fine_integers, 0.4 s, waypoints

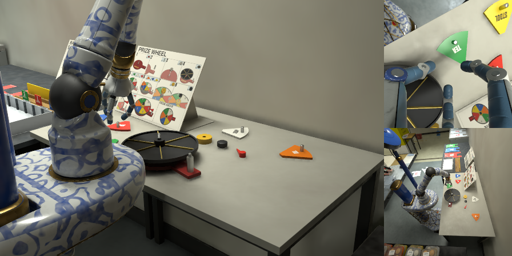R 373 302 125, -4 28 -96, 84 54 12, 49, tips 0 -32 146, 28 17 146, -29 17 146. Base. Camera -428 -812 576, 68 64 -35, 68 -73 -2
37328,30174,12473,-13940,-25992,-3404,4936,0,-3239,14597,2800,1658,14631,-2858,1671,14623,0,0,0

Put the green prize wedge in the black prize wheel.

35196,36202,7000,-6885,-27683,-3633,4942,0,-3223,14572,2813,1698,14616,-2865,1679,14617,-27,0,0
